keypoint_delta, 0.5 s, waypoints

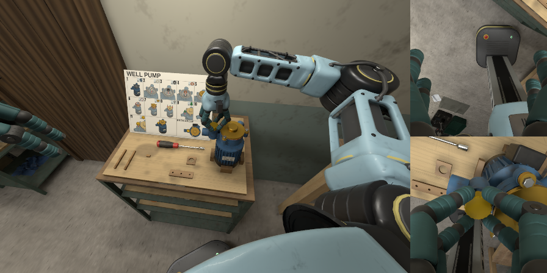R 32 363 376, 0 100 0, 98 0 19, 6, tips 19 -11 131, 19 11 131, -19 13 130, -19 -13 131. L -305 186 123, 0 100 0, 91 0 41, 112, tips 19 66 131, 19 -66 131, -19 -66 131, -19 66 131. Base. Head -24 49. Camera 1391, 0 75 66, 100 0 0

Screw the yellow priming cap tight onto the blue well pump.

R500499500488500478510500520t500491500i500510500m500507501r500493500 L500500500 B500501500
